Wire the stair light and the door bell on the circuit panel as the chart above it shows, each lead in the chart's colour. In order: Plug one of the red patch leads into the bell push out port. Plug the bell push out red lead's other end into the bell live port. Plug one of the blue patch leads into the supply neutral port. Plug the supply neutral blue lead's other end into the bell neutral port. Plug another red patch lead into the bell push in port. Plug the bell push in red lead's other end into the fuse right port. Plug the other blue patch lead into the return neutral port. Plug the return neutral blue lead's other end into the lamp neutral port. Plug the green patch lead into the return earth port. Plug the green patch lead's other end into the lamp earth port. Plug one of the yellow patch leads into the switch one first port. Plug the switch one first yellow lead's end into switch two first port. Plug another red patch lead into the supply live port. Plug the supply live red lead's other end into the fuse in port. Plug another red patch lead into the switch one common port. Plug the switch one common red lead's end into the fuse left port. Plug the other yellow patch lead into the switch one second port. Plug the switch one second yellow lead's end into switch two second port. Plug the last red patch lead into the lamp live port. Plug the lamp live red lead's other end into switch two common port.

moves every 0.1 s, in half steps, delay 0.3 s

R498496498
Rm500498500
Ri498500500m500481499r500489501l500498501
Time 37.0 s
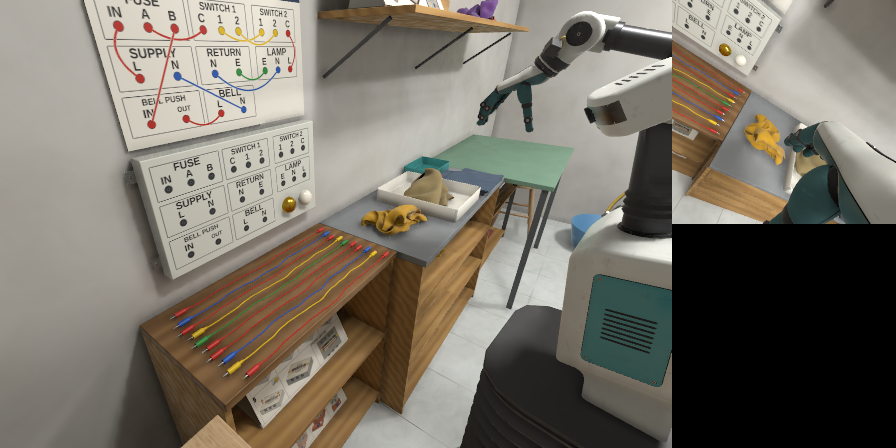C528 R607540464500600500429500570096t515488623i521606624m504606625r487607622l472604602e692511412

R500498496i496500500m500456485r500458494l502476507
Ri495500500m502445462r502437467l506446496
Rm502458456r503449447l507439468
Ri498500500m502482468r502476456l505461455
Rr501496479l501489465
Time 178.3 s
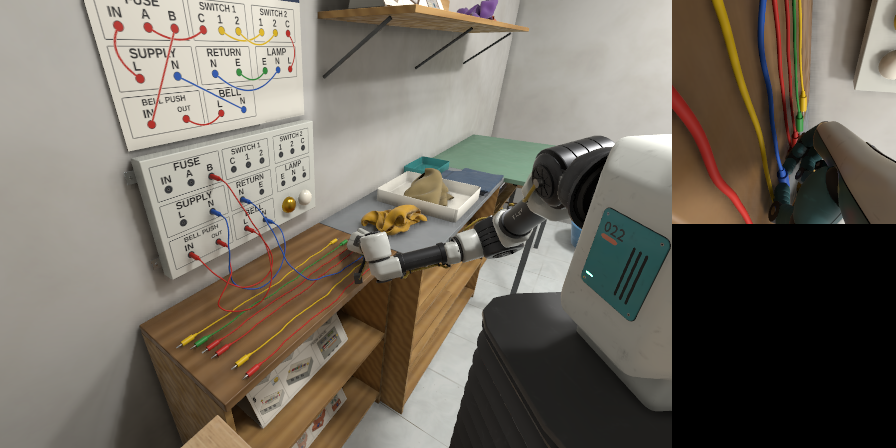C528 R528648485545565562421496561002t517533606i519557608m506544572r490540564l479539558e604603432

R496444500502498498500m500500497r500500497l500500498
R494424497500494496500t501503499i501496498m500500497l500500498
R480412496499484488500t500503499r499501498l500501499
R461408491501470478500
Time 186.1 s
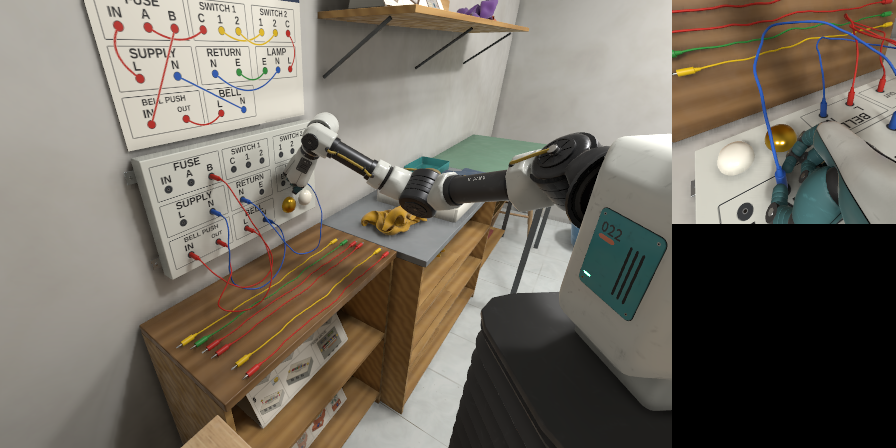C528 R472590499469551580462570440007t519531606i518560608m507545563r490543556l478541551e557576440

R502496496m500499505r500500504l500500502
Rr500500502l500500502
Rr500500502
Rt500505500i500495500m500500501r500499503l501500502
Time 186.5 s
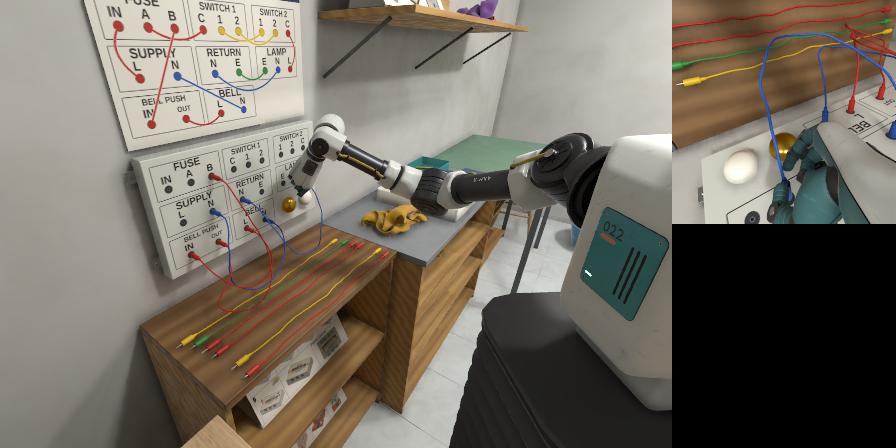C528 R475591497468551580462570440007t518532606i518562608m507544570r490541562l478539557e563577443

Rr500499502
Ri500494500
Ri501494500
Ri501494499
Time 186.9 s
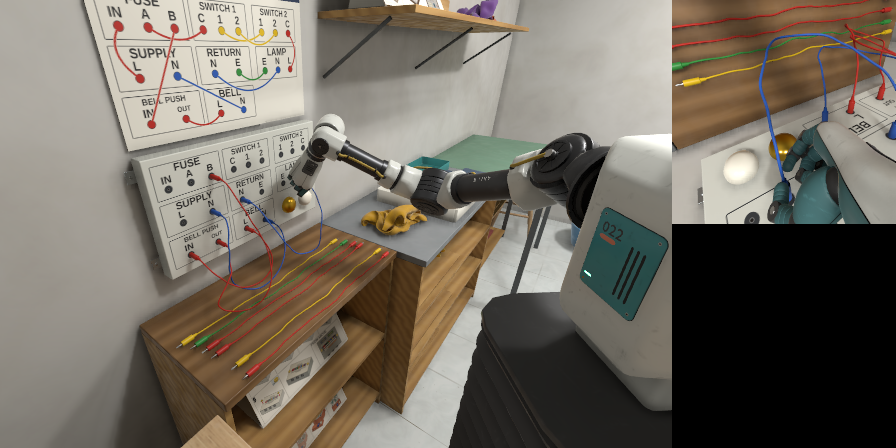C528 R475591497469551580462570440001t518535606i518559608m507543574r490540566l479539559e563577443

Rt500497500i500499499
Rt500501499i500496498m500500499r500500499l500500499
Rt500504498i501495498m500500497r500500497l500500497
R500496500t500504498i501496498
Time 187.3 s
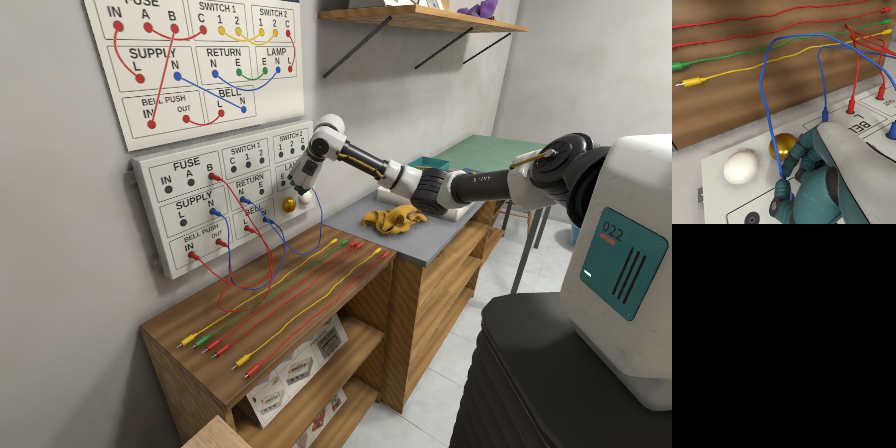C528 R475591497469551580462570440000t518536607i519554608m507543574r490540566l479539560e563577443

R496496504m500500497r500500497
R493498507t500504498i501496498m500500497r500500497l501501498
R491498509t500505498i501495498m500500497l501501498
R491498511t500506498i501494498m500500497r500500497l501501498
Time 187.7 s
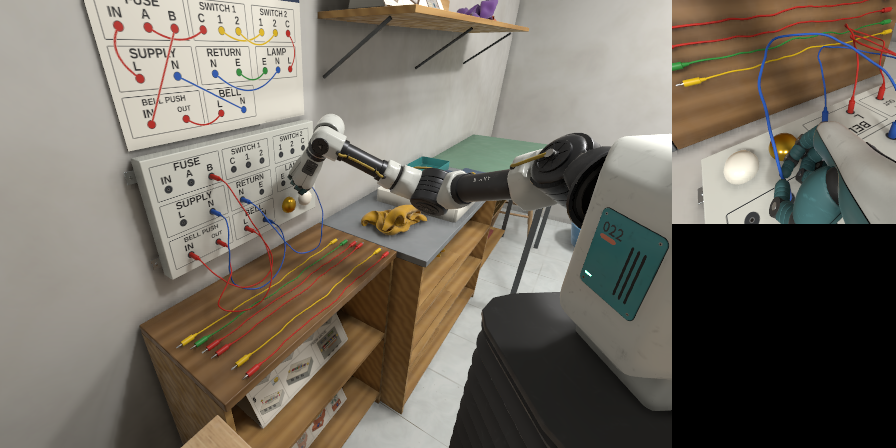C528 R475591497469552580462570440000t518536606i519553608m507543571r490540563l479539557e563577443

R491498509t500506498i500494497m500500497r500500497l500500498
R491498507t499507498i500493497m500500497l500500498
Ri500492496m500500497r500501497l500500498
Rt500507498l500501498
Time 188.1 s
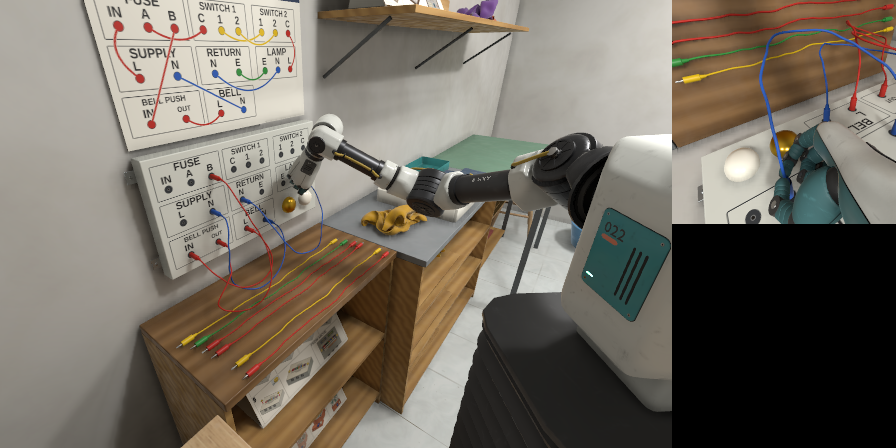C528 R474591499469552580462570440000t519537605i520553607m507543567r490540560l479540554e560577441

R491496505m500501498
Rr500501499l500501499
hold
hold
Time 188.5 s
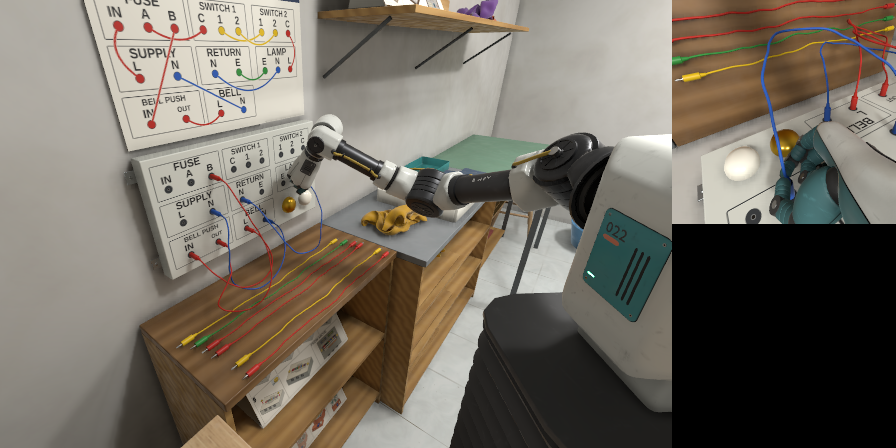C528 R474592499469552580462570440000t519537605i519553607m507543564r490541557l478541552e559577441

Rm500501499r499501499
R500494500t499506498i501494497m500501500r499501500
R507494495t499501500i500500499m500499504r500500503l501499502
R511492489t499495502i499508500m500497506r500498508l500499504
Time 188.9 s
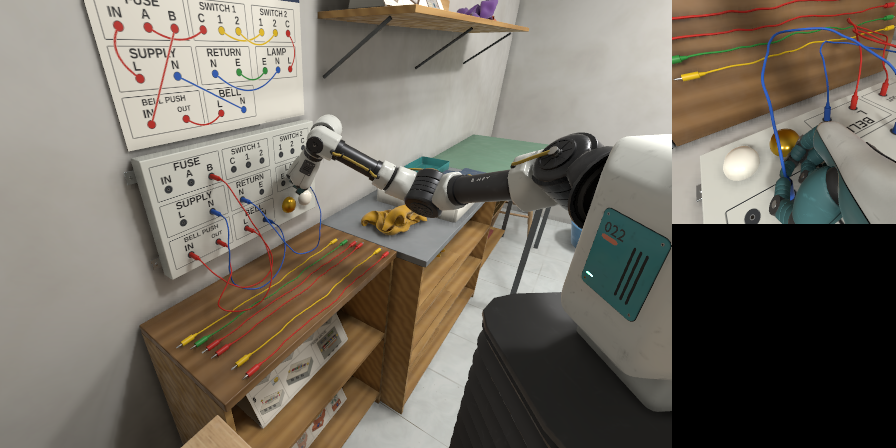C528 R473592499469552580462570440000t519537605i519553607m507545563r490542556l478542551e559577441

R514488482t500492501i499511500m499499509r500499505l501498507
R510474463498502500500t500492501i499511500r500499503
R505456438494506501500t500496500i499506500m500501505r500500502
R500452411485516506500i500502500l500500502
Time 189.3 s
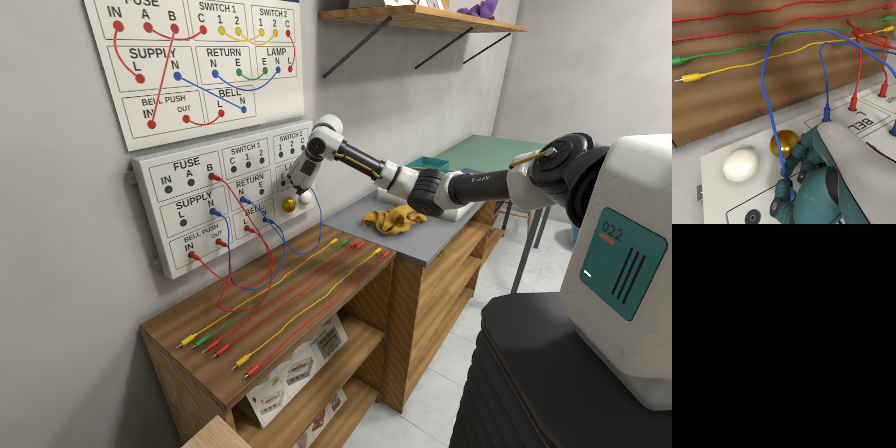C528 R474592498468551580462570440000t518535606i519557607m507543568r490541561l478540554e561577442

R505468390475530509500r500500502
R508488380466540512500i500499500r500500502
R508508378462544514500
R508520382460546513500
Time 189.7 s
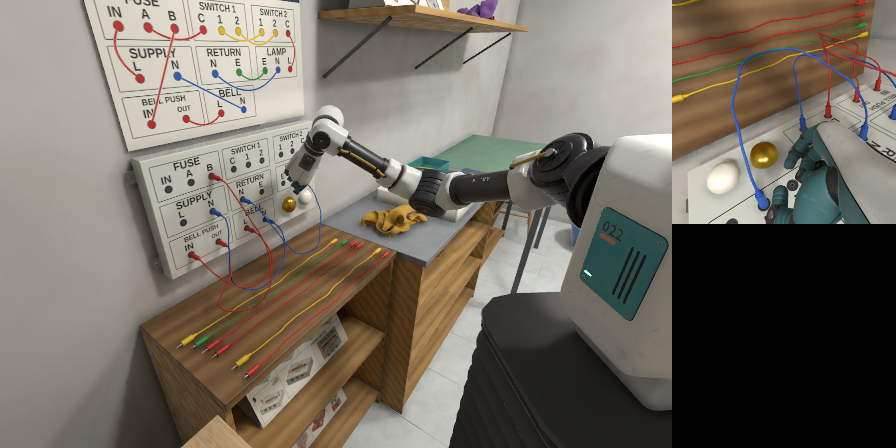C528 R475585485473556578455565438010t518529606i518565607m507543574r490541564l479539559e562577442

R507530386460546513500
R507536386460546513500
R507540388460546511500
R507544390458546513500
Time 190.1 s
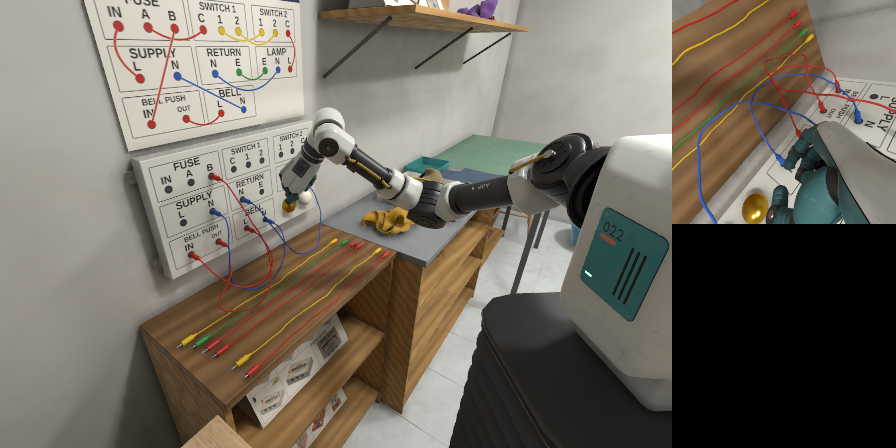C528 R477589457491575565429541443010t518529606i518564607m507543574r490540566l479539560e561586436

R505546392458546513500
R504550396458544513500
R502552400460544513500
R499554403460544513500
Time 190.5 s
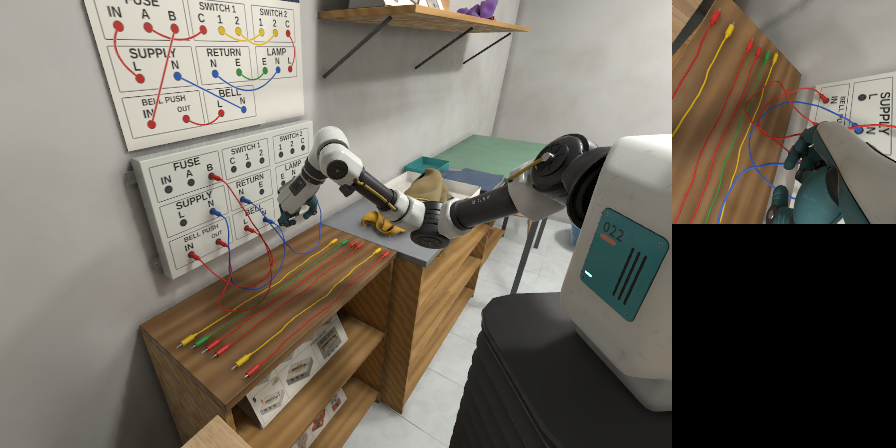C528 R479599434501591542410519461010t518529606i518564607m507543574r490540566l479539560e562596428

R497554405460544513500
R495554409460542513500
R493558410458542513500
R488558416458542513500
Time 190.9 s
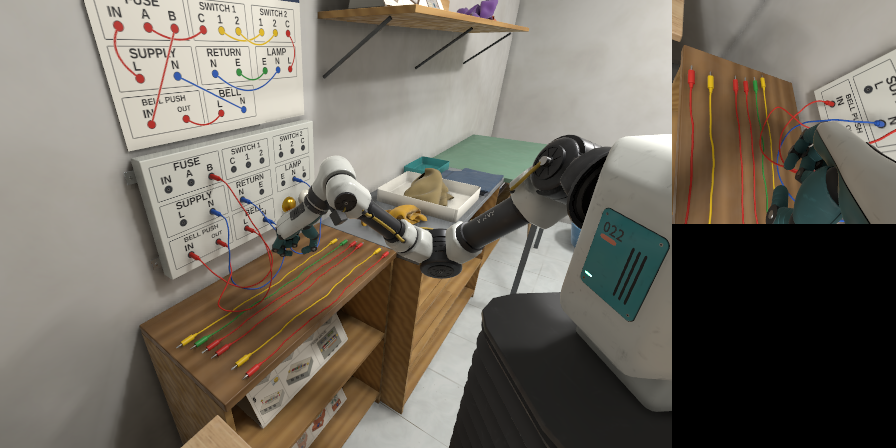C528 R478609416501598519402504483010t518529606i518564607m507543574r490540566l479539560e564606417

R483558419460544513500
R477558425460544513500
R468558430460544515500
R452558444462542516500
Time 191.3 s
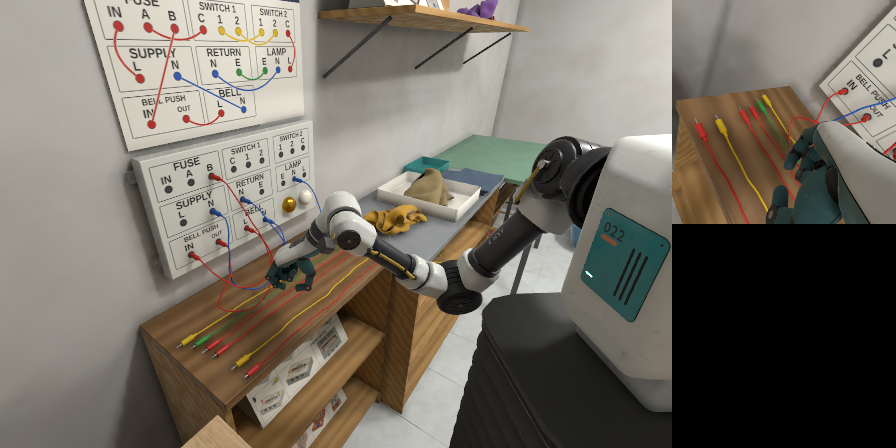C528 R475622396492599487402494518010t518529606i518564607m507543574r490540566l479539560e571618394

R431560458462544516500
R408556479466538514500
R386546507475528511500
R381532534485518506500
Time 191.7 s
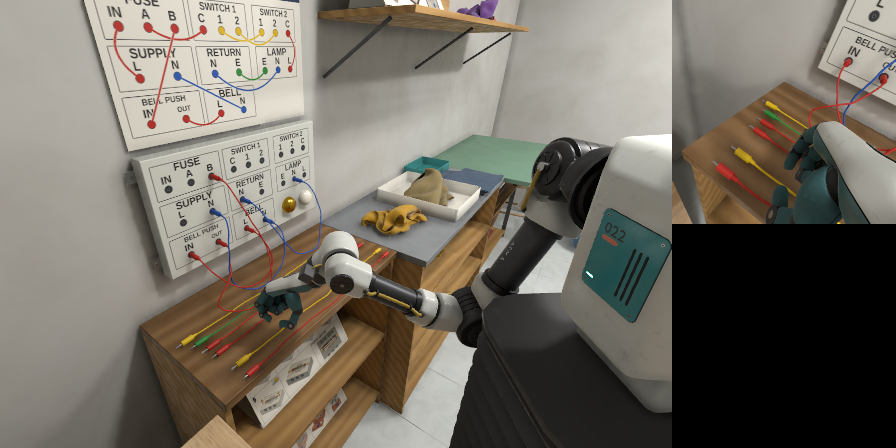C528 R464635383475590465413494548010t518529606i518564607m507543574r490540566l479539560e573621379

R391518552496508504500
R409506556
R431494552
R457490539
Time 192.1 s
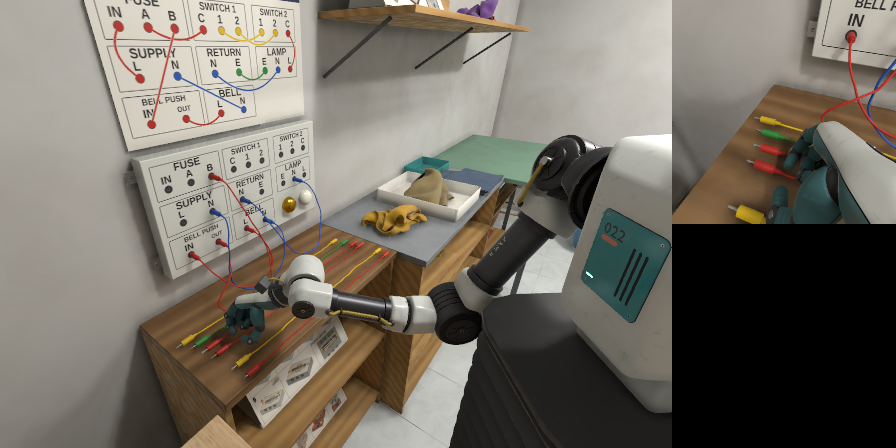C528 R444643386466584458420497560010t518529606i518564607m507543574r490540566l479539560e562617379

R481490524
hold
hold
hold
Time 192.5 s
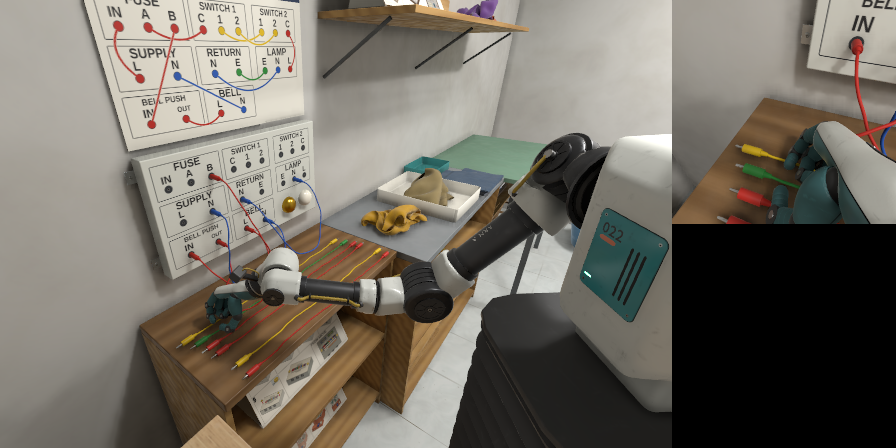C528 R431643395465584458420497560010t518529606i518564607m507543574r490540566l479539560e548608384

hold
hold
R497516492
R490532483
R481530470
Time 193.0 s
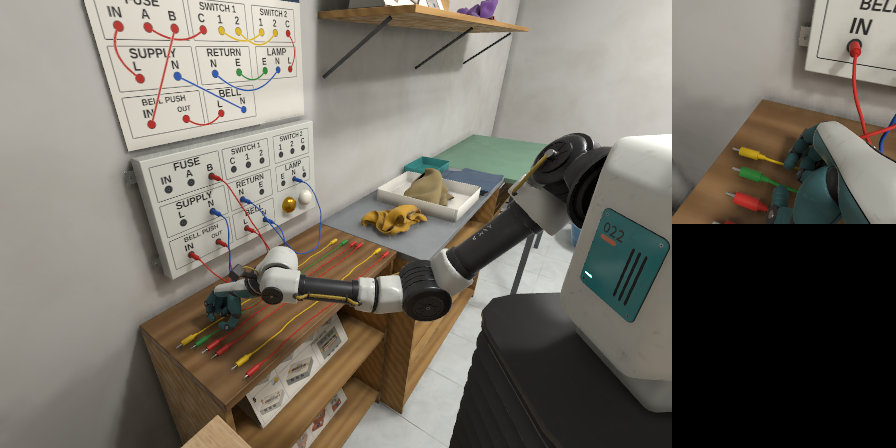C528 R431643396465584459420496560010t518529606i518564607m507543574r490540566l479539560e547607385

R474512463
R478504465
R483504472
hold
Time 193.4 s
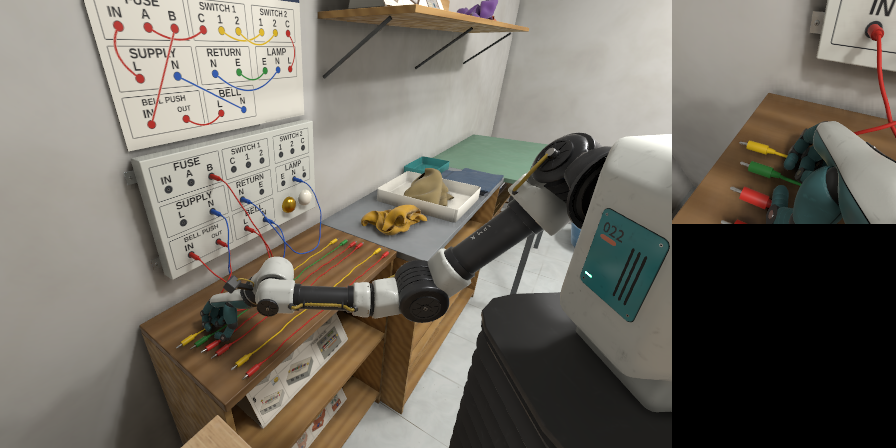C528 R428648392465584459420496560010t518529606i518564607m507543574r490540566l479539560e545605382

R499502492
hold
Rt499499501
hold
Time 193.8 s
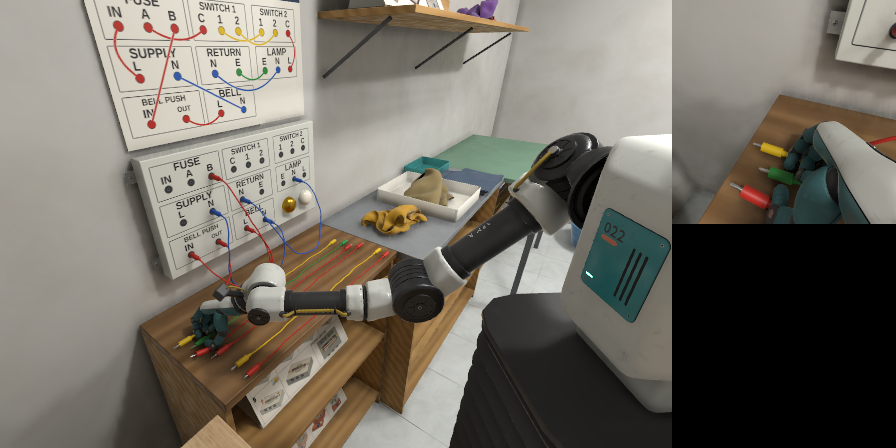C528 R425649388465584459420496560009t518530606i518564607m507543574r490540566l479539560e541602379

hold
Rt500504501i501495500
hold
hold
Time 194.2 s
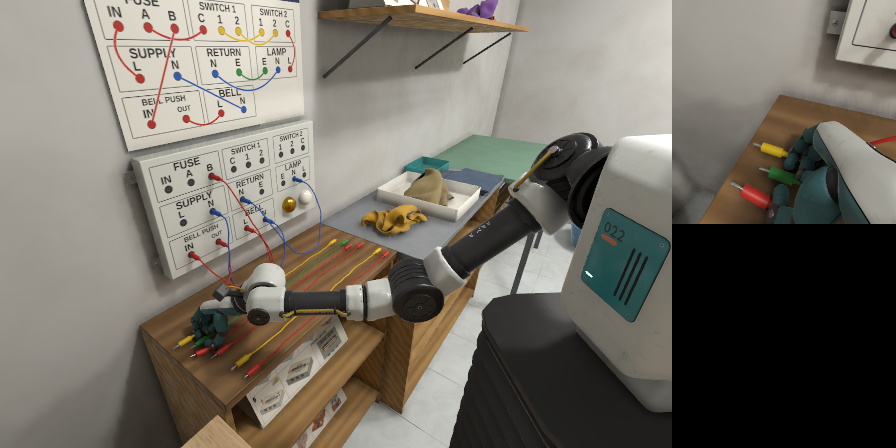C528 R425649388465584459420496560009t518530606i518564607m507543574r490540566l479539560e540602379

Rt500502500i500495500
hold
Rt500497500i500498500
Rt500500499i501498499
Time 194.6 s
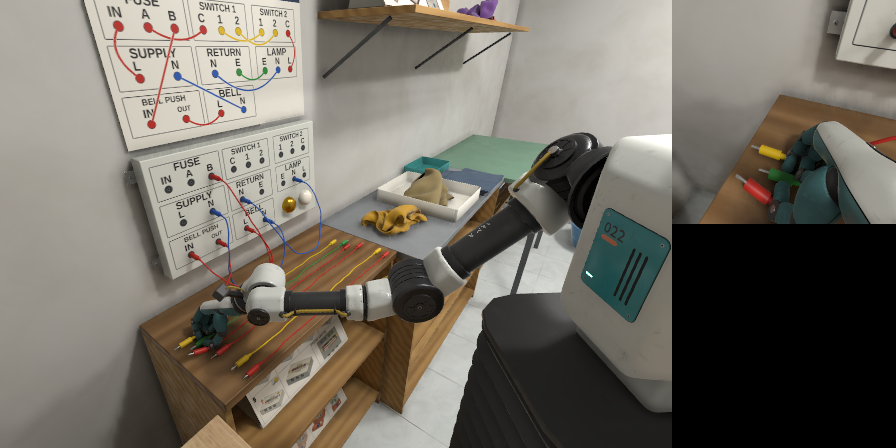C528 R425649388465584459420496560002t518534606i519560608m507543574r490540566l479539560e540602379

Rt500503499i501496498m500500497r500500498l500500498
Rt500506498i501494497r500500497l501500497
Rm500500497
R504490496i501494497m500500497r500500497l501501497
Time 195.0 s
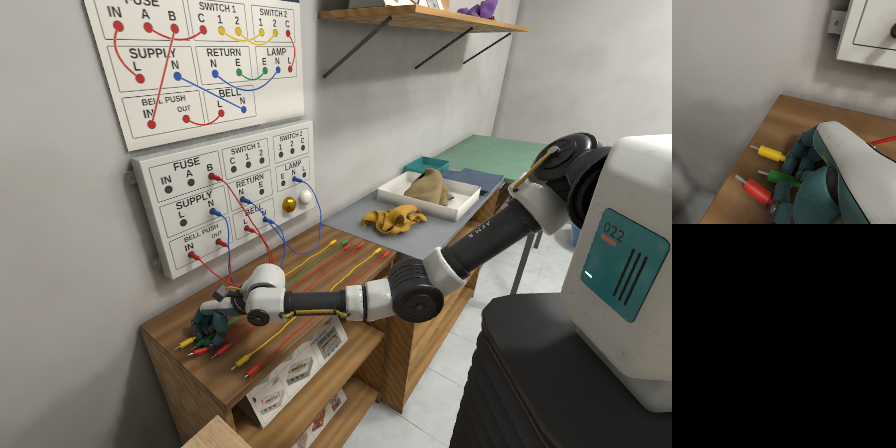C528 R425649388465584459420496560001t518534605i519557607m507543574r490540566l479539560e540602379

R507472495m500500497r500500497
R511444493m500500497l500500498
R519418490t500503499i500496499m500500497r500500497l500500498
R525394491t500502499i500497499m500500497r500501498l500500498
